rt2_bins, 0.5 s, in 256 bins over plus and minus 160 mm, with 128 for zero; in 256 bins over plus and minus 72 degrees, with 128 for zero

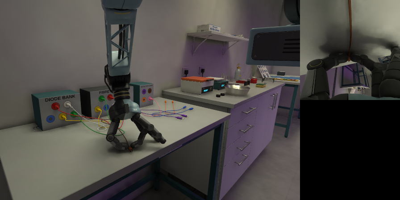R 497 295 8, -39 16 -91, -51 -86 7, 5, tips 0 -17 158, 30 119 162, 0 11 160, -30 115 165. Camera 68 702 330, 62 -74 -24, -76 -65 2

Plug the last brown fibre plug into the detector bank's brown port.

0 155 70 155 124 131 109 255 128 130 128 128 123 132 128 125 126 128 123 132
